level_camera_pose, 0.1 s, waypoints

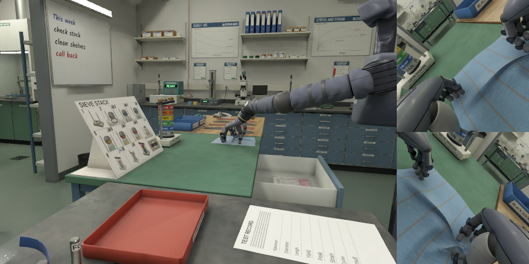R 249 315 1642, -1 100 0, -100 -1 9, 26, tips 15 22 124, 20 53 122, 4 73 124, -13 66 122, -28 68 109. L 190 313 1469, -1 100 1, 88 2 -48, 72, tips 15 -3 124, 21 -90 125, 4 -90 125, -12 -91 122, -28 -93 108. Base. Camera 1150, 0 18 98, 100 -1 0
R562579661499600500400499509026t500500500i500500500m500500500r500500500l500500500 L547578617499600501588502452072t500500500i500500500m500500500r500500500l500500500 B500500500

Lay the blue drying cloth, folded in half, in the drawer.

R562580661500600500400500508000t503530490i499486496m500489498r500492500l500492500 L547579617499600501588501452072t500499500l501501500
